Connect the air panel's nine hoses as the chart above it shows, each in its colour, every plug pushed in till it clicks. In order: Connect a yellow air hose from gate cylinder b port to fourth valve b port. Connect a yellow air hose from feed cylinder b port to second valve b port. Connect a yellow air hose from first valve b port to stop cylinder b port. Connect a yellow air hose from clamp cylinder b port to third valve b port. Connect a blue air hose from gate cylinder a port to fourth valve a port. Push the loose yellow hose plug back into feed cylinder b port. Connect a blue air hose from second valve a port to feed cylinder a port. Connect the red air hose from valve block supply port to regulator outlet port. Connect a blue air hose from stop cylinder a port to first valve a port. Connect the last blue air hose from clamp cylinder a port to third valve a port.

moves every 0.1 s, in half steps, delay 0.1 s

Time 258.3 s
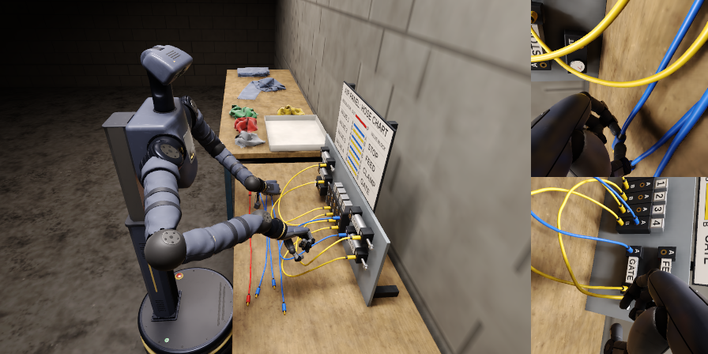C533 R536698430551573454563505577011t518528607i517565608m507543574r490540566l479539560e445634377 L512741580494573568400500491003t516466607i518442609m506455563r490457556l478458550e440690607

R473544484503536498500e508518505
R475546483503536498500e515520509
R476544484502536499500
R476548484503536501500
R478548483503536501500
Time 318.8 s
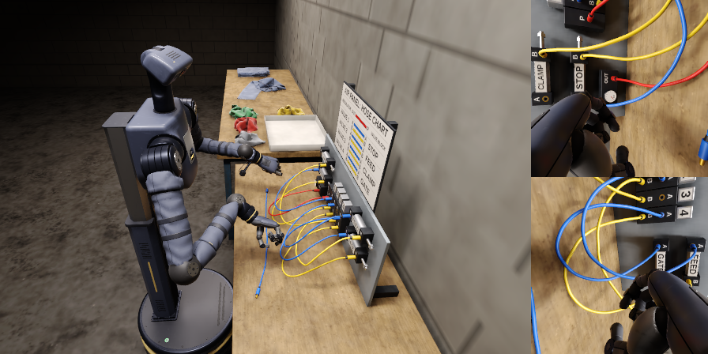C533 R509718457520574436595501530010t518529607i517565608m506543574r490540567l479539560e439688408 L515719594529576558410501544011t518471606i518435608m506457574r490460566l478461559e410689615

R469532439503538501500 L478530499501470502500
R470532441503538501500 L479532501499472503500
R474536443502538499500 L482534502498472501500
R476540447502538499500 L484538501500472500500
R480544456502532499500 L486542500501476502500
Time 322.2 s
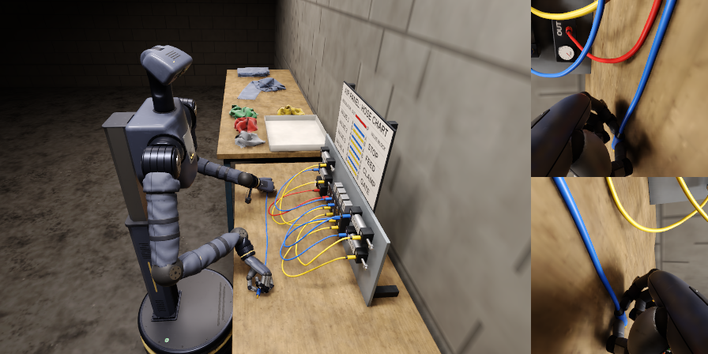C533 R497748432487573433598499479003t517534606i518561608m506543574r490540567l479539560e428692411 L507748596505573568400501506003t517467606i518440608m507457574r490459566l478461559e406700595

Rt500501500i501495500 Lt501490495i502511494m500500498r500500498l501499498
Rt500498500i500499499 Lt503482489i504517488m500500497r500500497
Rt501507496i502491495m500501499r500500498l500500499 Lt503480488i504519487m500500497l501499497
Rt502516491i503484490m500500497r500500497l500500497 Lt503478487i505521487m500500497r500500497
Rt503521487i504479487 Li505521486m500500497r500500497l500500498
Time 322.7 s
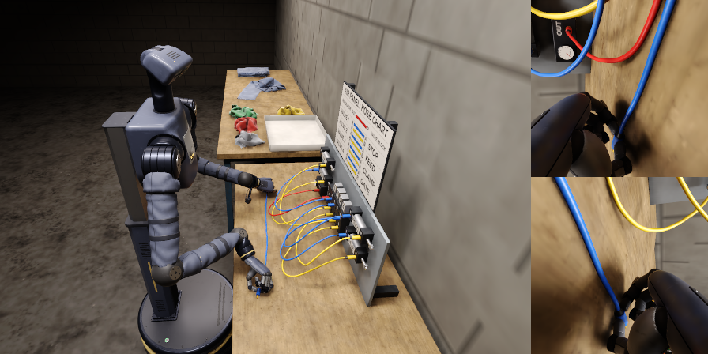C533 R497748432486573433598499479002t517535605i519560607m506544573r490540565l479539558e428692411 L507748597505573568400501506002t517465606i518441607m507457571r490459563l479460556e406700595

Rm500500497r500500497l501500497 Lm500500497l500500498
Rt503520487m500500497r500500497l501501498 Lt503479486m500500497r500500497l500500498
R497504502t504521487m500500497l501501498 L498502501
R496496500i504479486m500500497r500500497l500500498 L498494501m500500497r500499497l500499498
R497486499i504478485m500500497l500500498 L497482499
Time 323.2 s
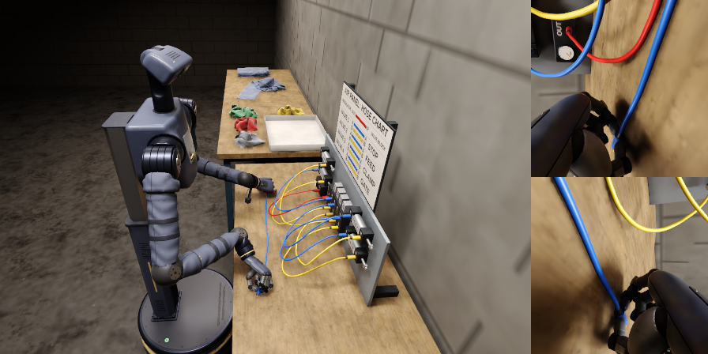C533 R497747433486573433598500479001t517536606i519560608m506543568r491540561l479540555e427692411 L506747596504573568400500506002t517465606i518441608m507457566r490459559l479460553e406700595

R499470503t504519488i504480486m500500497r500500497l500500498 L498468497t503480487i505520487m500500497r500499498l500499498
R501462506t502515491i503483490m500500497r499501497l500501498 L499462494t502484490i504516490m500499497r499499498l500499498
R501472506t501511494i503488493m500500497l500501498 L500474496t501488493i503512493r499499498
Rt500509494i502490494r500501498l500501498 Lt500490494i502510494
Rm500501498r500501498 Lm500499499r500499499
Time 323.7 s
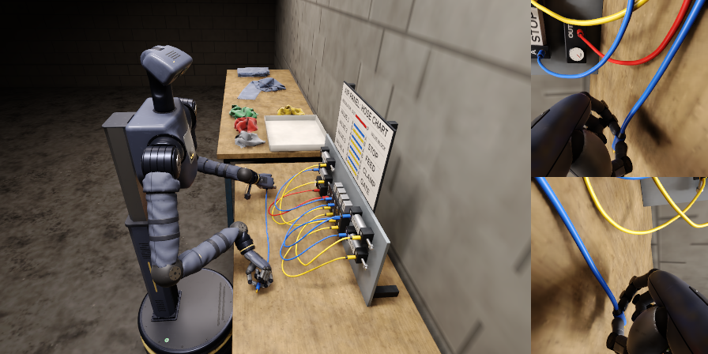C533 R497741433486573433598500479001t518535606i521559608m506543563r490541557l479541551e428691410 L506741596504573568400500506002t518465606i521441608m507456562r490458556l478458551e406699596

Rt501509495l500501499 Lt501491495m500499500
hold
Rm500501500r500502500 L500498500
R504476502 L501476497
R511444507e519494493 L501444494e509496511
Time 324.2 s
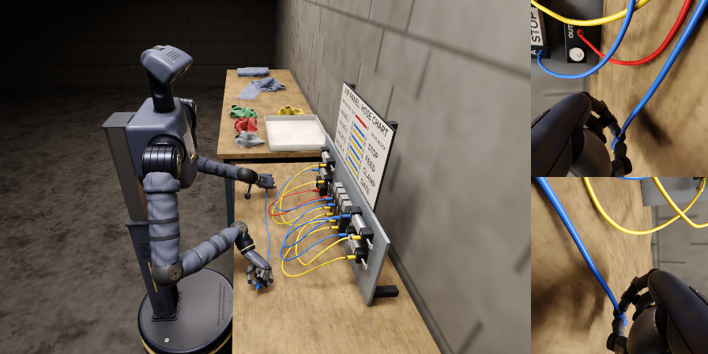C533 R497739434486573433598500479002t518535606i519559608m506545562r490543556l478542550e428691410 L506739595504573568400500506003t517466606i518441608m507455562r490457556l478458551e406699596

R522418512e533494496 L503418493
R528406518498500501500 L505406490501500502500
R535404525492500503500t501510495i502490494e546514535 L507404489507500503500t501488494i502512493
R538408535486500504500e546528563 L511406488511500503500t502486492i503514491
R540418538479494504500t501511494i501488493e542532575 L515418490518504503500t502484491i504516490
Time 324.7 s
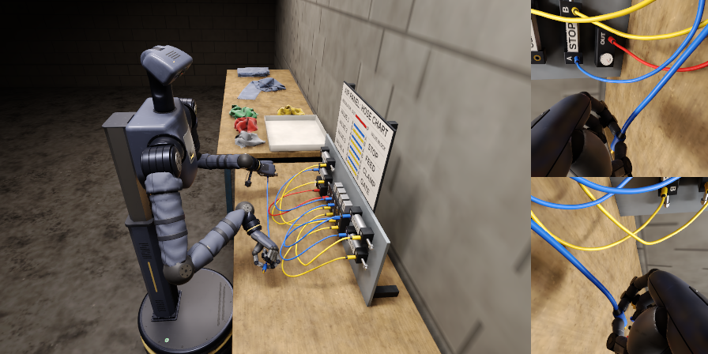C533 R505715439485569430598500480002t518535606i520559608m506545562r490543556l478542550e439693416 L508715593504571571400499506003t518466606i518441608m507455562r490457556l478458551e414699597

R537430540473484505500e536524569 L516430492522510505500t502483490i504517489
R534442540470478505500t501512493e529516557 L516440492524514504500t501485492i503515491
R534450540472476504500t501510494i502490494r499500499e520512551 L518446491523518502500t501489494i502511494
R535454542475472501500e514512548 L521452492520520502500t501490495i502510494r500499500
R537456548479468501500t500510495e505512546 L523454495519522500500
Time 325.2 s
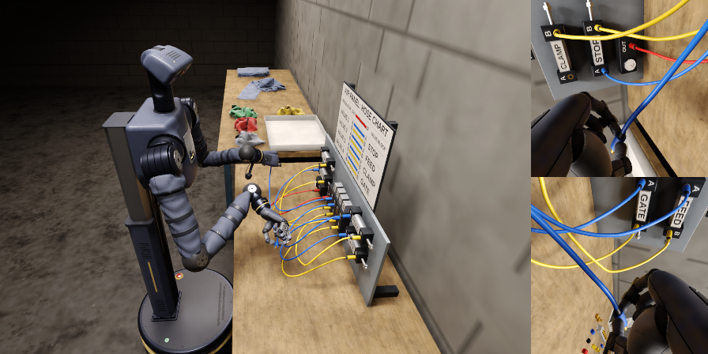C533 R515699450499550413600501499002t518534606i518559608m506545562r490543556l478542550e446698432 L513698591513555583402494519003t518466606i518442608m507455562r490457556l478458551e424698600

R538460549484466501500e499512543 L525458499516526499500
R539464551490466499500t500511494i502489494e495512541 L528460499513526499500
R538470549494464499500t501514492i503487492e500506526 L529466498511528498500
R538474549497462499500t501516490i503485490 L529468498508528497500
R538478549500462500500t502518489i504483489 L531472500506528499500t501489494i502511493
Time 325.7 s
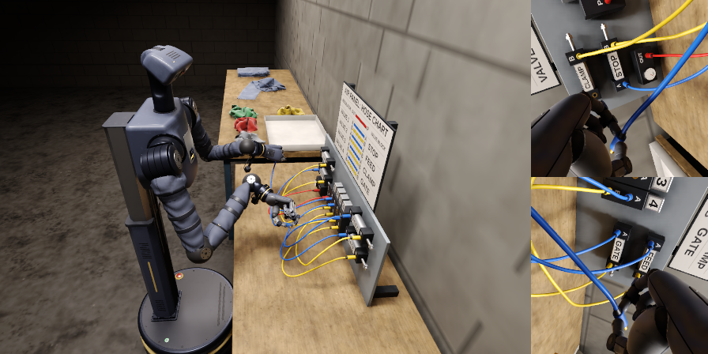C533 R527689463527542413595502531002t518535606i519559608m506545562r490543555l478542550e447699441 L521688590534544583410491542003t518466606i518442608m507455562r490457556l478458551e428693608

R537484548500462500500t502520487i503481486 L532476501504530500500t501490495i502510494
R537488548498462501500t503521486i504479485 L532480501503530498500t501487493i502512493
R536490546498462501500 L532482501502530499500t501485491i503514491
R535494544501462502500 L533486503500530500500t501487493i503512493
R535498544501462502500 L534490505500530500500t501489494i502511494
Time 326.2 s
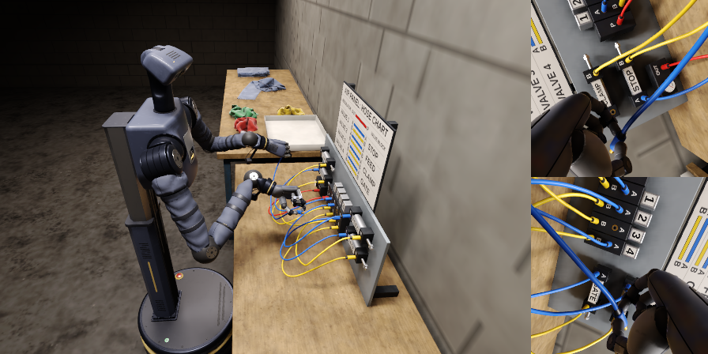C533 R538686477555541427579504561002t518535606i518559608m506545562r490543555l478542550e453697438 L531682590556542572424490564002t517465606i520442608m507455562r490457556l478458551e430685619

R534502543499462503500 L534492505500530500500t502487493i501513492
R535504542498462501500 L535492504498530501500t503485492i499515490
R534508540498462501500 L535496504498530504500t504482490i504517488
R535512537499464503500 L535498504498530504500t503480487i504519486
R536514534499462503500 L535500504497530507500t504478486i505520485
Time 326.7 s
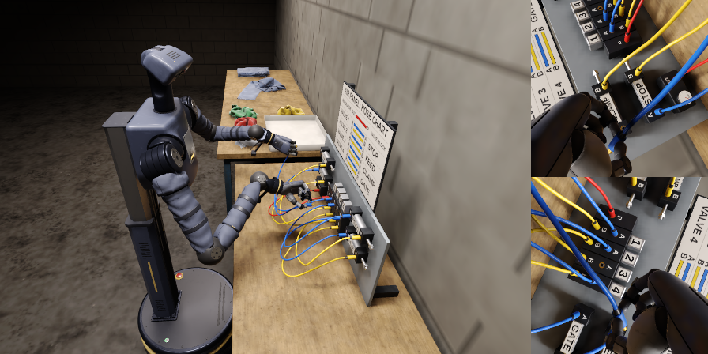C533 R548687489575542449554506584002t519534607i518559608m506545562r490543555l478542550e458693432 L541681591572543554445489583002t517465606i518442608m507455562r490457556l478458551e432674630

R536516534499462503500 L536502506495530508500t503478486
R535522533499462506500 L536504506494530509500
R535526530501464509500 L536506506495530510500
R536528527501464513500 L536508506495528510500
R535530523502466518500 L535510507496528509500
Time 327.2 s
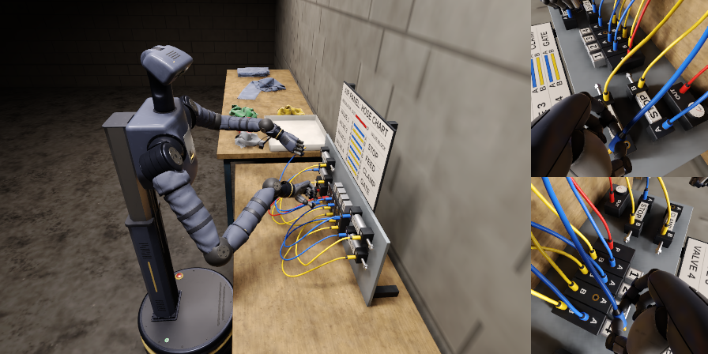C533 R558693499585546476522509597002t519534607i518558608m506545562r490543555l478542550e467685425 L551682591580551532469489595002t518465606i518442608m507455562r490457556l478458551e438661637

R535534518501468521500 L534514505496526509500t502480488i504518487
R534538517501470521500 L535514504498526508500t503479486i505520485
R536544513501474521500 L536516501498522508500t503481488i504518487
R537550510499480522500 L536518501500518507500t502485491i503515490m500500499r500500499l500499499
R531546504499488517500 L529520501500512504500t501489494i502511493
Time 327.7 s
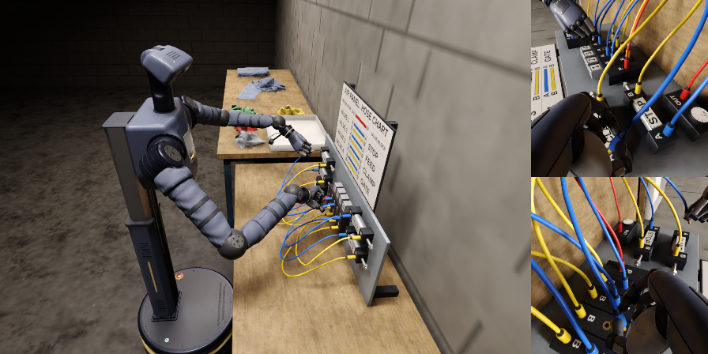C533 R567705504579562497496511599002t519534607i518558608m506545562r490543555l478542550e479673424 L561687592580558514491489599002t518465606i519442608m507455562r490457556l478458551e448658634

R523538502501494509500t500522485 L522516501t501491495i502510494
R510524501i504481486 L510510501498500501500
R502510499t501520488i504482489 Lm500500501l500501501
Rt500515491i503486492m500501499r500501499l500501499
R500504500m500500499
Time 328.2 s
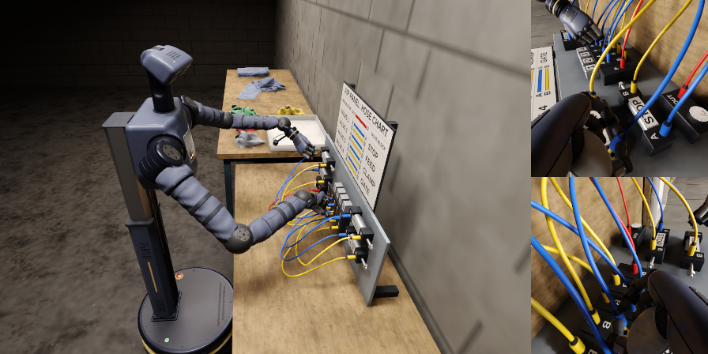C533 R570710505576564499493510599002t519535607i518559608m506545562r490543555l478542550e482671426 L564689592580559512493490599002t518466606i520442608m507455562r490457555l478458550e450659632

Rt501518490i504483490l500500501
hold
Rt501520488i504481488m500500501r500499501
R502500499t502523485i505479485
R506500499t502524483i505478484 L503500498500498507500
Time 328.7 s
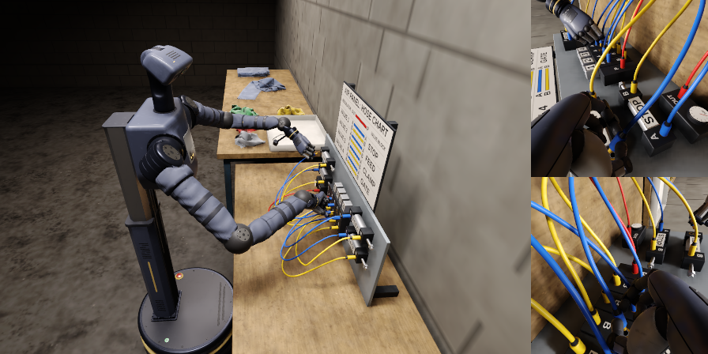C533 R570710505576565499493510599002t519535607i518559608m506545562r490543556l478542551e482671426 L564689592580559512493490599002t518466606i520442608m507455562r490457555l477458551e450659632

R509498499498498501500 L506498499500496514500
R509498499 L506496499499496517500
L506498499498494520500
L506498499498494520500
L506496499499496517500
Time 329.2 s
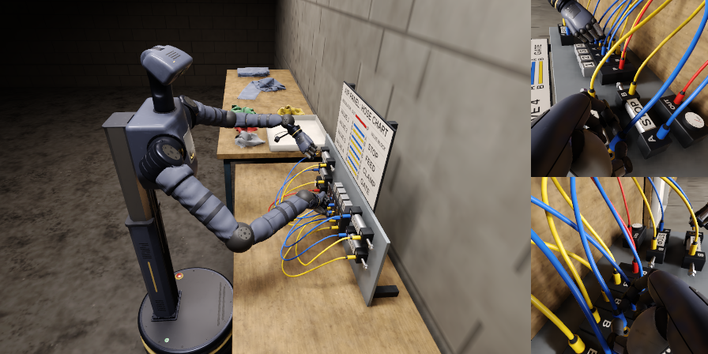C533 R571710505576565500492510599002t519535607i518559609m506545562r490543556l478542551e483671426 L565689592569571514490490599002t518466606i520442608m507455562r490457555l478458551e456657630

R507500500 L507498500499498510500
R510500501 L509500499
R511500503 L510500501
R512500500 L508500502
R512500500 L508502502
